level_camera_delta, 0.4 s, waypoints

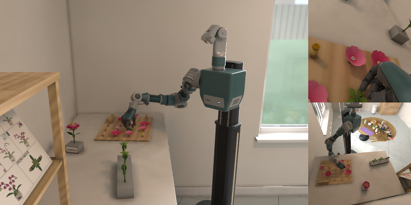R -157 697 1750, 5 100 2, -55 5 -83, 11, tips 17 29 106, 18 65 108, 7 44 74, -10 40 66, -21 39 59. Base. Camera 727, 0 28 96, 100 0 0

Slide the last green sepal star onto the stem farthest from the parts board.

R500505500500500500501t500499500i500500500m500500500r499500500l500500500 B500500500
